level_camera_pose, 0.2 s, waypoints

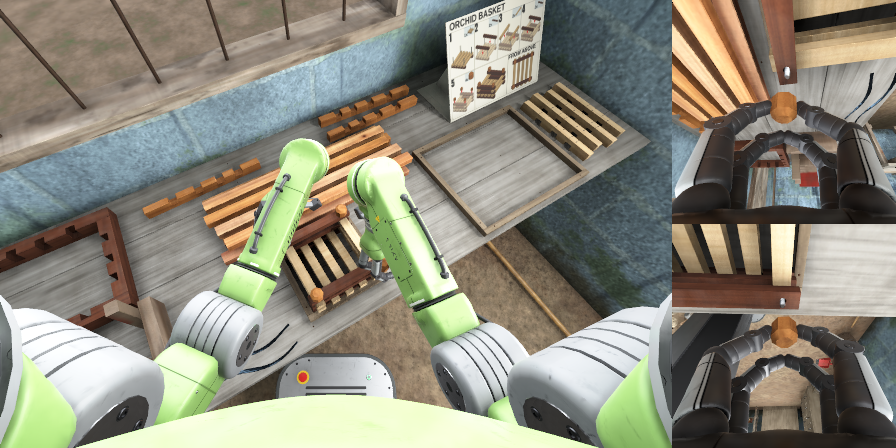R 115 668 242, 20 95 -26, 83 -2 56, 21, tips 19 -18 145, 18 19 146, -18 5 142, -18 -5 141. L -163 664 317, -43 89 -17, 36 0 -93, 21, tips 19 18 145, 18 -19 146, -18 -4 141, -18 6 141. Base. Head 0 62. Camera 1599, 0 88 47, 100 0 0
R529667310520595474583498556021t500500500i500500500m500500500r500500500 L459666329457589483536500407021t500500500i500500500m500500500r500500500 B500500500 E500500

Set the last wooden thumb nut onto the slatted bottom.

R529667311520595474583498556007t500525488i500462479m500479487r500521488 L460666328457588482538500407006t500475488i500537481m500521488r500479487
